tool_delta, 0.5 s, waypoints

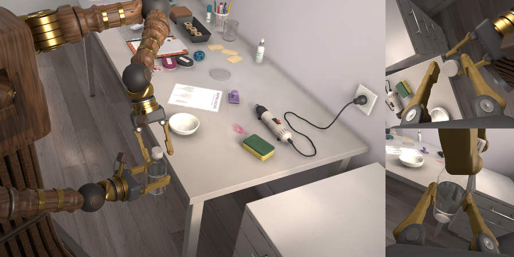R -36 778 767, 75 18 63, 64 0 -76, 51. L -37 695 764, 30 88 -36, -93 19 -32, 48. Camera 865, 5 62 78, 100 -8 0

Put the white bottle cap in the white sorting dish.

R500500500500500500496 L502500496482488624500
